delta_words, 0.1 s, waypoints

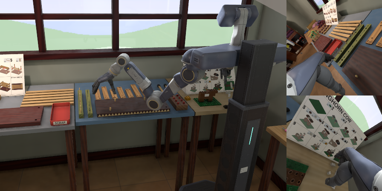R 594 660 1869, 10 99 8, -3 -8 100, 53, tips 15 1 125, 15 94 127, 7 44 74, -10 40 66, -21 39 59. L -210 637 1531, 0 100 0, 99 0 -13, 96, tips 15 12 123, 21 -106 124, 4 -106 125, -13 -107 122, -28 -104 102. Base. Camera 804, 1 39 92, 100 -3 0

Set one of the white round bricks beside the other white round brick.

R right 38 down 7 away 31 cw 2 tipleft 2 close 19t501520499i501487500m499500498r500500498l500500498 L right 0 B500499500
